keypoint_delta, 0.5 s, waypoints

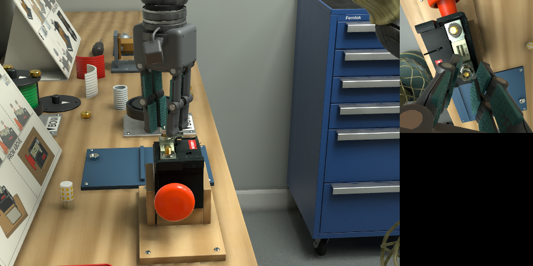R -50 366 953, 0 100 0, -89 0 46, 25. Camera 525, 0 38 93, 100 0 0

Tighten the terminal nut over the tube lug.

R498500500498500548506500453
